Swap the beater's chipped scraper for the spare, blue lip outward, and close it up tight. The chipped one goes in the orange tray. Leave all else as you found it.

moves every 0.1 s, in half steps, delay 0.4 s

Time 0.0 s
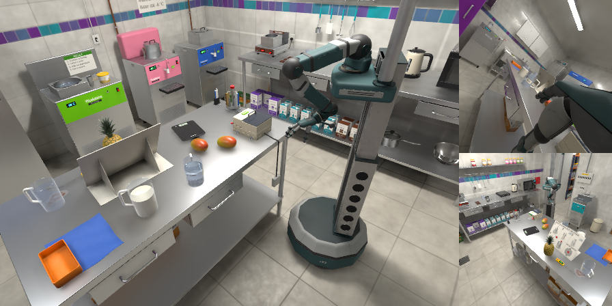C536 R584699555456589484414454477096t515488623i521606624m504606625e570603555

hold
B500500501
B499500505
B497500512
B496500518
B495500523
B493500528
R500500500 B492500534
B491500539
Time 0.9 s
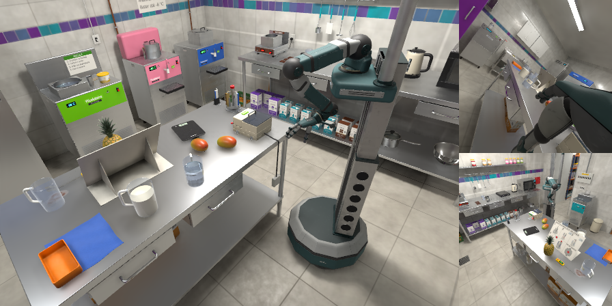C536 R585700553457589483415454475096t515488623i521606624m504606625e572603552

B489500544
B488500549
B487499554
B486499558
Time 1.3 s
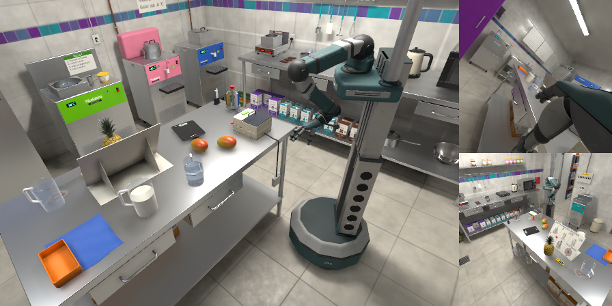C536 R589700547458589479417454469096t515488623i521606624m504606625e576603545

B485499561
B485499565
B484499570
R502500498 B483499572
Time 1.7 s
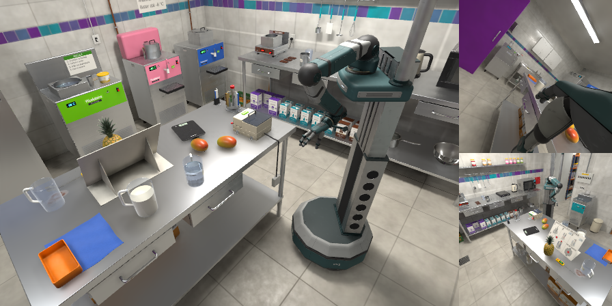C536 R601700533462589473423454455096t515488623i521606624m504606625e589603528

B482499575
B481499578
R500500500500500500500 B480498581
B480498583
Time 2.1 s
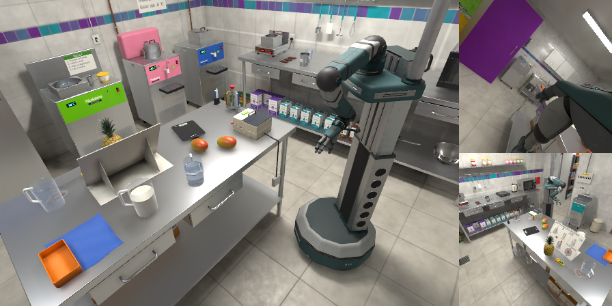C536 R615700521468589467432454443096t515488623i521606624m504606625e602603516

B480498584
B480498584
B480498585
B480498586
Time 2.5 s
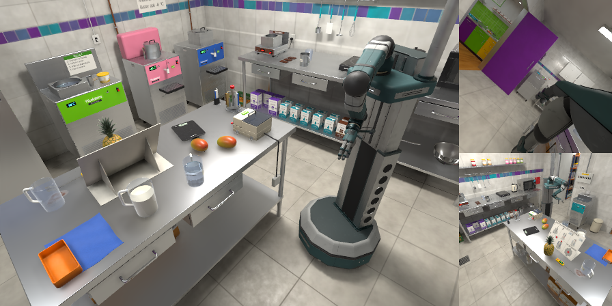C536 R640700508478589459450454427096t515488623i521606624m504606625e633603498

B479498587
B479498586
B480498585
B480498584
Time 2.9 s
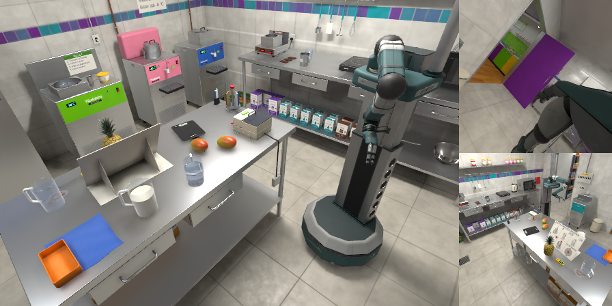C536 R663700503487589455467454418096t515488623i521606624m504606625e655603492

B480498583
B480498581
B481498579
B482498577
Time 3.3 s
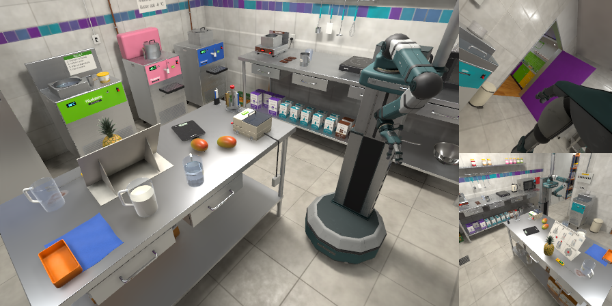C536 R691700503499589454490454412096t515488623i521606624m504606625e686603490

B483498574
B483498571
B484498567
B485498563
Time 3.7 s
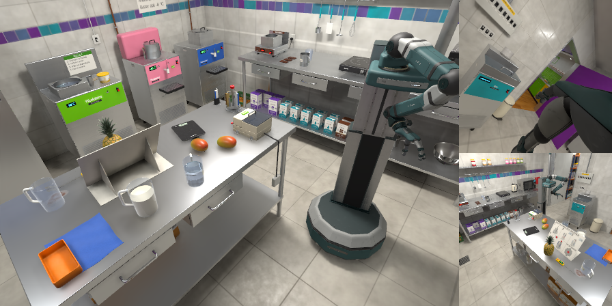C536 R716700510511589455512454412096t515488623i521606624m504606625e714603496

R498500500 B486498560
B487498555
B488499551
B489499547
